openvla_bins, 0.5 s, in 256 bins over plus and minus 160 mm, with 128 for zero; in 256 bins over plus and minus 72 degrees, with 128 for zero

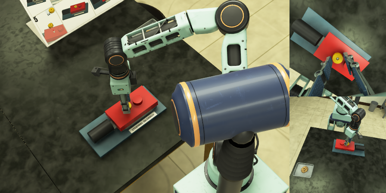R -65 24 1445, 8 56 82, -2 -83 56, 38. Base. Camera 1295, -9 -56 -83

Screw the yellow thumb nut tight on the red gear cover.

128 128 128 128 128 128 0 128 128 128
